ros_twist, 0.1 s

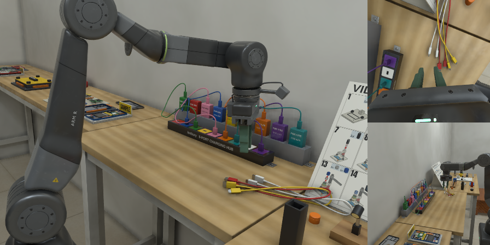R 517 -218 92, 5 -6 -100, -90 -43 -3, 26. Base. Camera -130 -672 385, 65 70 -29, 74 -67 4

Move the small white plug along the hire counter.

twist: {linear: {x: -0.018, y: -0.172, z: -0.066}, angular: {x: 0.69, y: 0.23, z: -0.38}}
gripper: {position: 0.026}
cmd_vel: {linear: {x: 0.000, y: 0.000}, angular: {z: 0.00}}
